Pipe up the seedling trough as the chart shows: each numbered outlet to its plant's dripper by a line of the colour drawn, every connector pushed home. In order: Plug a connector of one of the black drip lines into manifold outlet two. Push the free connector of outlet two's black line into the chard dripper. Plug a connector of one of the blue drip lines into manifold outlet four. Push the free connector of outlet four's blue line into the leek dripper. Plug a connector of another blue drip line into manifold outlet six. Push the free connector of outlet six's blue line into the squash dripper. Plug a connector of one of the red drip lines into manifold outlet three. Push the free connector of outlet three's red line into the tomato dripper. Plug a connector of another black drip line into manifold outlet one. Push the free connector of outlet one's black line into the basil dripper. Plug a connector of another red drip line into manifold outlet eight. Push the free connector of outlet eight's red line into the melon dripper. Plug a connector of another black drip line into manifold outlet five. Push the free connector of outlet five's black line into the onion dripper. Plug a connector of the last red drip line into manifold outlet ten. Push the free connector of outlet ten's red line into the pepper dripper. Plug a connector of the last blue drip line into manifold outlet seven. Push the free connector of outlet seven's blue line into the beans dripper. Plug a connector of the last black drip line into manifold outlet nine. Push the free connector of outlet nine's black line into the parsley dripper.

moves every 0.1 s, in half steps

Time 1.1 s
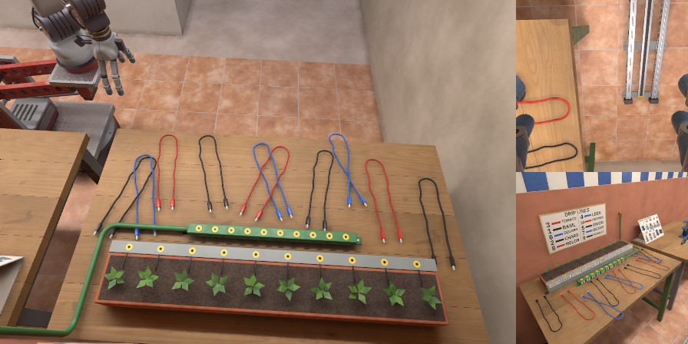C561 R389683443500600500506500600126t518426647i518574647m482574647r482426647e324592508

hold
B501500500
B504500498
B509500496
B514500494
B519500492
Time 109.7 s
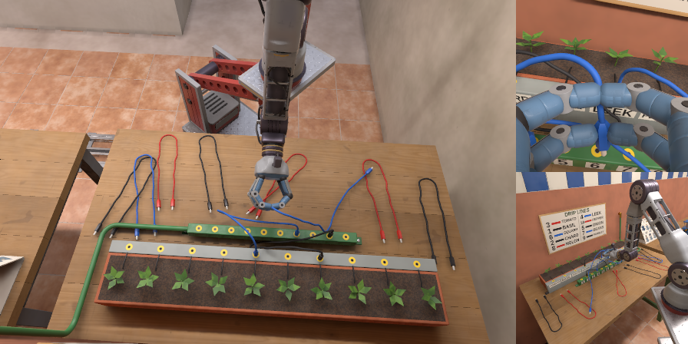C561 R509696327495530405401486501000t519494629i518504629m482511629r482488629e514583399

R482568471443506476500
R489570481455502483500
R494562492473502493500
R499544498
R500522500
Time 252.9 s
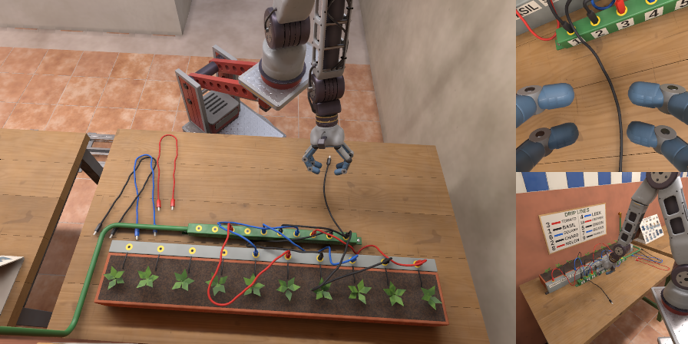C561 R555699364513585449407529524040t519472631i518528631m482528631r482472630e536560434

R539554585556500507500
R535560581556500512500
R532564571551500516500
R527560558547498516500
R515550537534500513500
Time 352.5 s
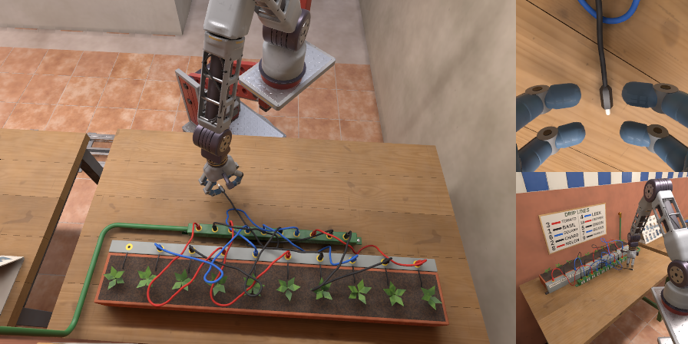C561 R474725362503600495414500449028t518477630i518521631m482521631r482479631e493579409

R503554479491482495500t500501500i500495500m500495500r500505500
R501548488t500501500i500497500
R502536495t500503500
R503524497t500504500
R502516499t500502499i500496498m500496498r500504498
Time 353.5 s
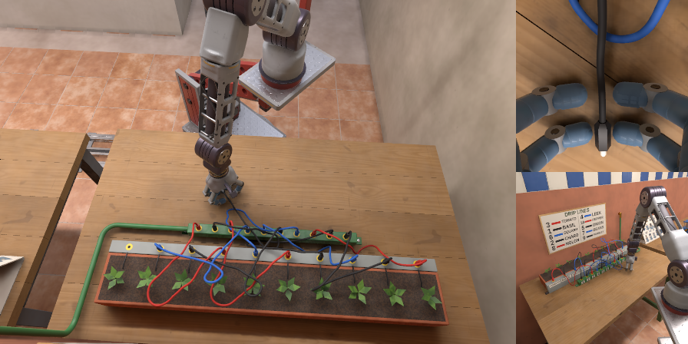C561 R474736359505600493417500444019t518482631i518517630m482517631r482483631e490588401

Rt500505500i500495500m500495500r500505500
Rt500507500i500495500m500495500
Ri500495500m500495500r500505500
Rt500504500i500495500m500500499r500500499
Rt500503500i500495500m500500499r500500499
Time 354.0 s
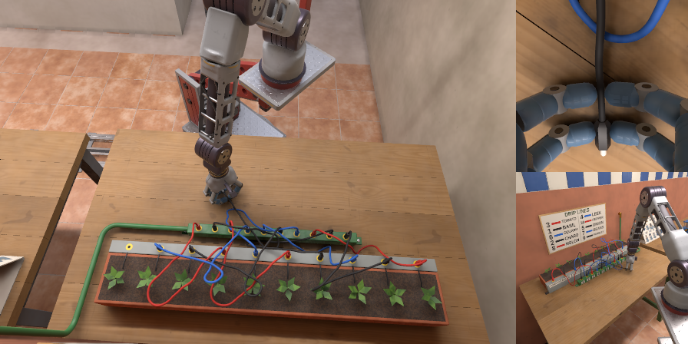C561 R474736359505600493417500444004t518489631i518510631m482514631r482486631e490588401

Rt500503500i500495500
Rt500504500i500495500
Rt500505499i500494499
Rt500503499i500498499
Rt500508494i500487491m500488494r500512494
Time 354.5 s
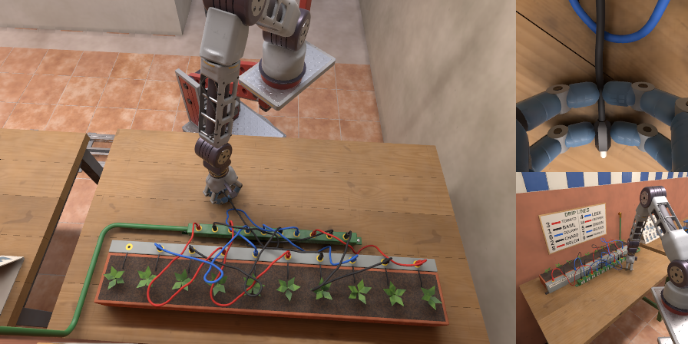C561 R474736359505600493417500444002t518491632i518508632m482514631r482486631e490588401

Rt500515488i500477482m500478486r500522486
R500498500t500520483i500470473m500471478r500529478
R500492500i500471475
R500484500t500519485m500473480r500527480
R500476500r500525483
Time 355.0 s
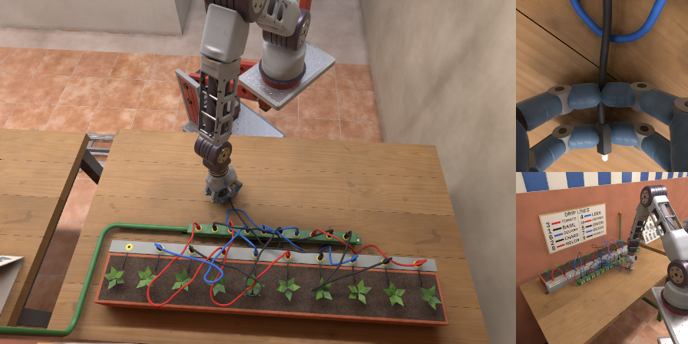C561 R474734359505600493417500444000t518493630i518507630m482512630r482490627e490587402

R500470500m500473479
R500468500
R500468500
R500480500
hold
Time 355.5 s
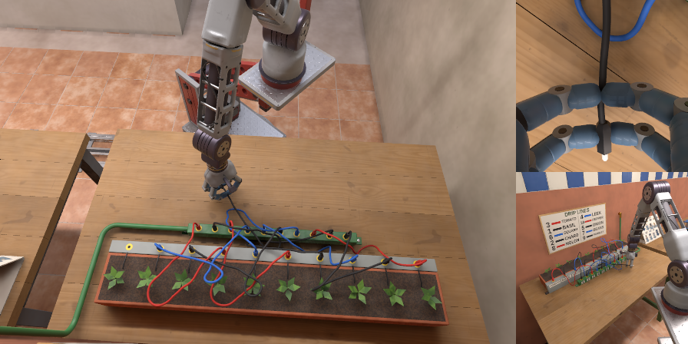C561 R474727359505600493417500444000t518493630i518507630m482512630r482490627e492582406

hold
R498482501496500502500
R495458498493502503500
R487422491483504512500
R480400481473508519500
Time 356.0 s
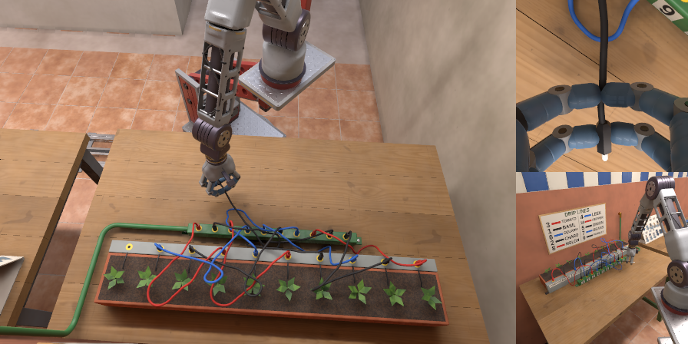C561 R472716358499599485416491446000t518493630i518507630m482512630r482490627e495576412

R469386470462514524500
R456392461459518525500
R445400452454520523500
R441410448452520520500
R438422447452520515500
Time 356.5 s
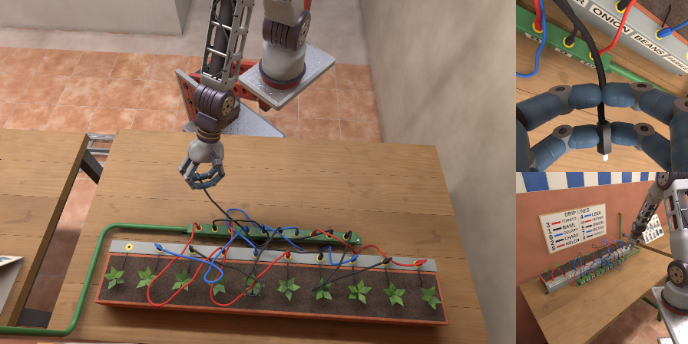C561 R459690345475584452414458470000t518493629i518507630m482512630r482490627e502564429

R440434446452518511500
R437442443450516505500
R430444438445514501500
R421450433442512494500
R416460431440508488500t500517487i500472477
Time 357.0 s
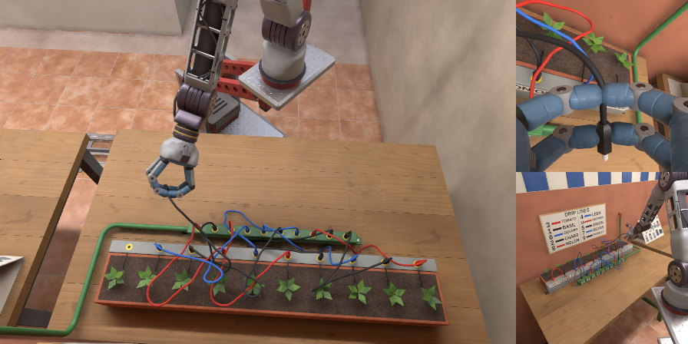C561 R441675329467555423413452503000t518494629i518506630m482512630r482491627e496566428

R413474430440504484500
R411488431439498477500
R412510433439492473500
R414532436442486469500
R420562444447480467500
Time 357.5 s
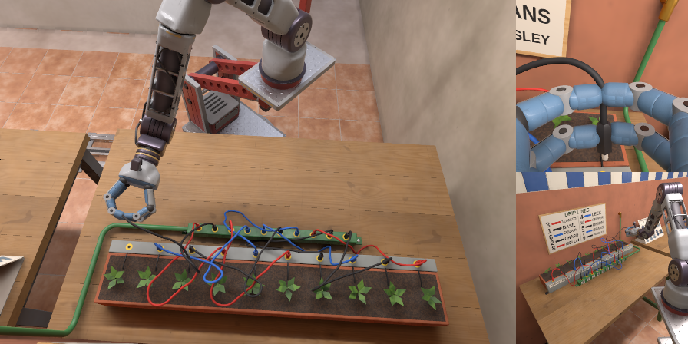C561 R420675312479516403404479517000t518494629i518506630m482512630r482491627e474584416

R427588456454476466500
R445608472465478472500
R465612485479486479500
R482594495492492486500
R493566499498498492500
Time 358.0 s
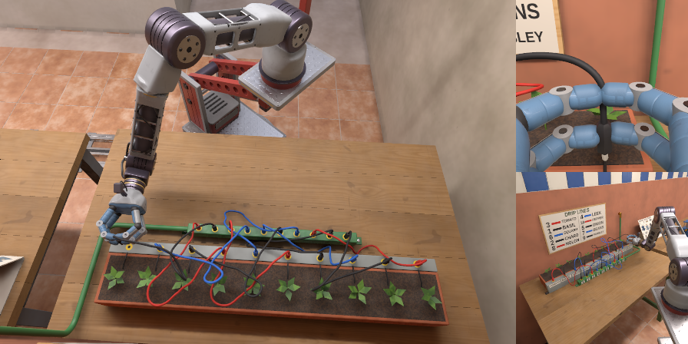C561 R411698307495498400400501505000t518494629i518506630m482512630r482491627e453618405

R496534502
R499516503m500472478
hold
R500500500
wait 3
R501508502
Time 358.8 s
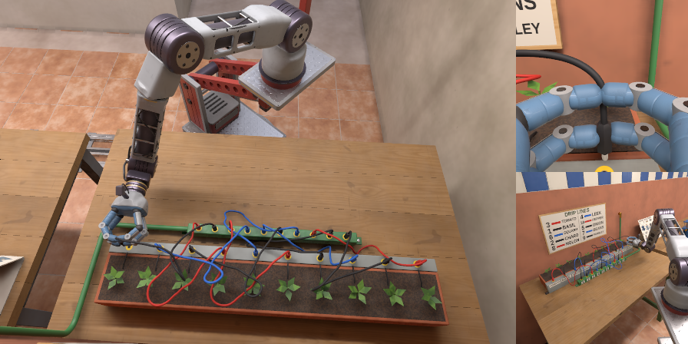C561 R411701307494498400400502506000t518494629i518506630m482512630r482491627e452622405

R502516504
R502520504
R502518504498500501500
R502516499
R501512497
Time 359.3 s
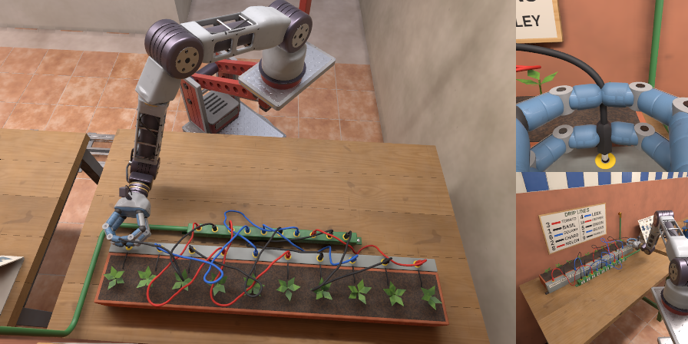C561 R411706308494498400400501506000t518494629i518506630m482512630r482491627e451625404

R499508494
R498508496
R499510498
R501512502
R501518502
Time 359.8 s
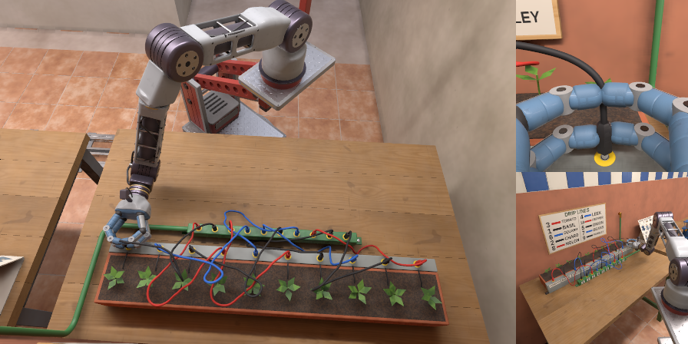C561 R411707307494498400400501506000t518494629i518506630m482512630r482491626e451627403

R501522502
R501526502
R502528504502500499500
R500524504
hold
